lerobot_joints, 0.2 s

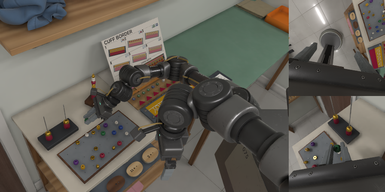R joints 43 63 -41 103 -52 -26 -89, 615 -424 128, 69 16 -71, 22 -98 0, 21. L joints 156 -8 -116 95 -41 61 -154, 383 -56 446, 0 0 -100, 0 -100 0, 110. Torso joints 754. Base. Camera 536 291 1060, -15 -67 -73, -99 9 12
{"right_j1.pos": 43.3, "right_j2.pos": 63.2, "right_j3.pos": -41.1, "right_j4.pos": 102.9, "right_j5.pos": -51.9, "right_j6.pos": -26.1, "right_j7.pos": -88.7, "right_grip.pos": 19, "left_j1.pos": 155.5, "left_j2.pos": -7.5, "left_j3.pos": -116.0, "left_j4.pos": 95.4, "left_j5.pos": -40.8, "left_j6.pos": 60.6, "left_j7.pos": -154.1, "left_grip.pos": 100, "t1.pos": 754.1, "forward.pos": 0.0, "left.pos": 0.0, "turn_left.pos": 0.0}

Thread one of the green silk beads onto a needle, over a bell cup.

{"right_j1.pos": 50.5, "right_j2.pos": 62.3, "right_j3.pos": -40.3, "right_j4.pos": 97.0, "right_j5.pos": -58.5, "right_j6.pos": -22.3, "right_j7.pos": -89.5, "right_grip.pos": 14, "left_j1.pos": 155.5, "left_j2.pos": -7.4, "left_j3.pos": -115.9, "left_j4.pos": 95.5, "left_j5.pos": -40.8, "left_j6.pos": 60.6, "left_j7.pos": -154.1, "left_grip.pos": 100, "t1.pos": 754.0, "forward.pos": 0.1, "left.pos": 0.0, "turn_left.pos": 0.0}
